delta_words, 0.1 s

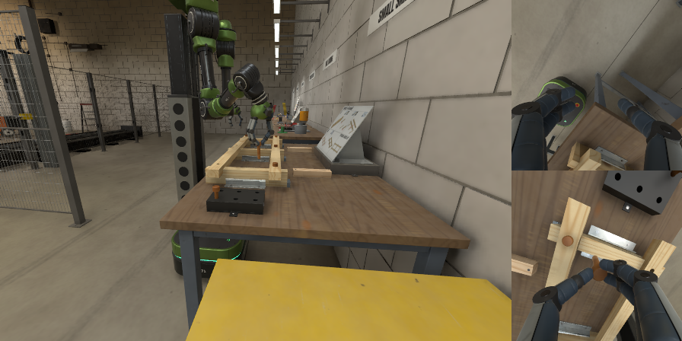R 17 132 832, -7 100 -4, -93 -8 -37, 9, tips 0 -12 144, 12 12 146, -12 16 146. L -178 158 1966, 0 100 0, 91 0 41, 60, tips 0 39 146, 12 -38 146, -12 -38 147. Base. Camera 306, 0 29 96, 100 -1 0

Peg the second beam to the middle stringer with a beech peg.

R right 1 away 80 tipaway 1 ccw 14 close 9t500523487i500482492m500478490 L right 0 open 1t500500500i500500500m500499500 B500500500
